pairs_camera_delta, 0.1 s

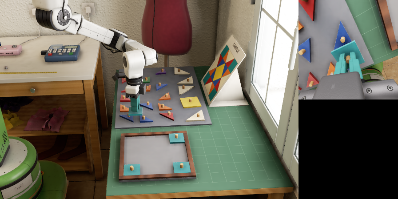R -59 35 1603, 3 86 51, -27 50 -83, 10. Base. Camera 1652, -3 -86 -51

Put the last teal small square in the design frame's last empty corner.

position x=-3 y=+28 z=-47 rotation rx=-0.4 ry=-0.3 rz=-0.5 grip=-10
